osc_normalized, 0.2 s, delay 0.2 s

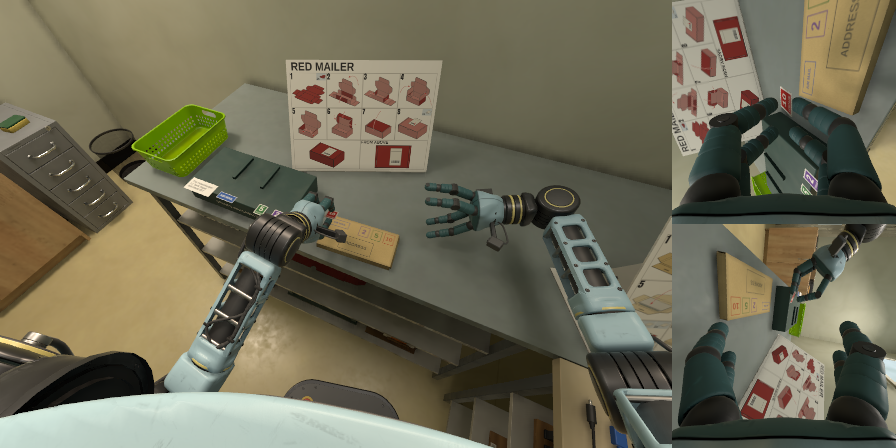R 520 -130 928, -1 96 -28, -8 27 96, 112, tips 18 -66 131, 19 66 131, -19 66 131, -19 -66 131. L 497 114 900, 77 -16 -62, -61 12 -79, 12, tips 19 14 131, 19 -14 131, -19 -14 131, -19 14 131. Base. Head 10 54. Camera 125 12 1394, 57 11 -81, 18 -98 0

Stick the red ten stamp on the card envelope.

[0.000, 0.000, 0.000, 0.000, 0.000, 0.000, -1.00, 0.000, 0.000, 0.000, 0.000, 0.000, 0.000, 0.000, 0.000, 0.000, 0.000, 0.000, 0.000, 0.010, -0.277, -0.048, 0.008, 0.052, 0.003, 0.78, 0.000, 0.000, 0.000, 0.000, 0.000, 0.000, 0.000, 0.000, 0.000, 0.000, 0.000, 0.000, 0.000, 0.000, 0.000, 0.000, 0.000]
